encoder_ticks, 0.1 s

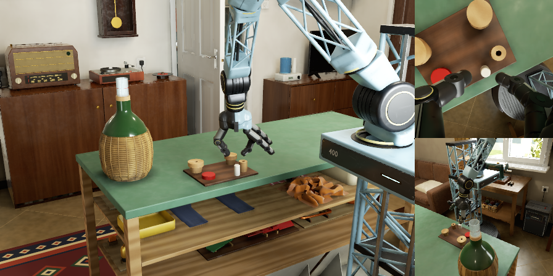R joints 13 40 -53 132 50 22 101, 267 -444 102, -15 -23 -96, -90 43 4, 38, tips 0 -32 176, 30 125 157, 0 29 178, -30 124 157. Torso joints 509. Base. Camera 992 850 612, -41 -86 -30, -90 43 -1
2194,2501,1440,3554,2614,2303,3203,38,0,-32,176,30,125,157,0,29,178,-30,124,157,509,0,0,2048

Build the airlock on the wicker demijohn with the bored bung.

2225,2508,1479,3559,2642,2274,3183,38,0,-32,176,30,125,157,0,30,178,-30,125,156,509,0,0,2048
